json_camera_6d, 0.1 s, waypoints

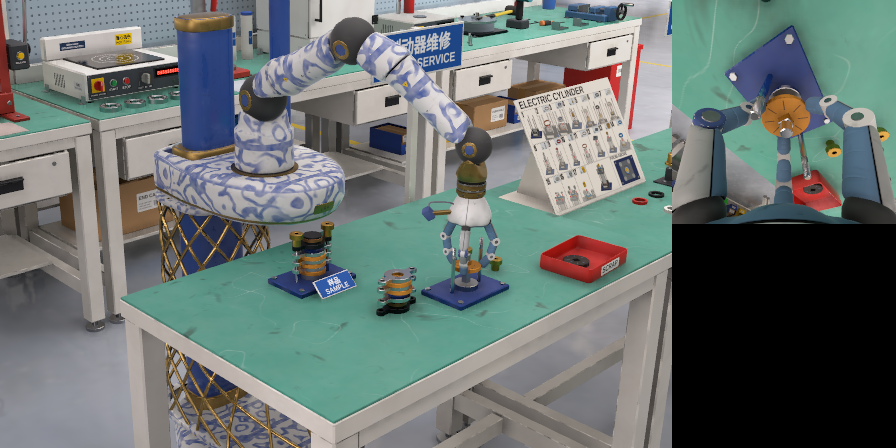R 272 80 2012, -1 94 35, 28 -33 90, 53, tips 0 -32 146, 31 18 146, -31 18 146. Base. Camera 848, 1 -94 -35
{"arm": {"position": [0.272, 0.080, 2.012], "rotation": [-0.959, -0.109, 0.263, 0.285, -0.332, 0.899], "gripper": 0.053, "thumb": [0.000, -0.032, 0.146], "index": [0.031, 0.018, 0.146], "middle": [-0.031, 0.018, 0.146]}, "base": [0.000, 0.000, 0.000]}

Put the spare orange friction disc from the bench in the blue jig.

{"arm": {"position": [0.272, 0.086, 2.014], "rotation": [-0.956, -0.110, 0.271, 0.292, -0.330, 0.898], "gripper": 0.039, "thumb": [0.000, -0.024, 0.144], "index": [0.019, 0.011, 0.143], "middle": [-0.019, 0.012, 0.143]}, "base": [0.000, 0.000, 0.000]}
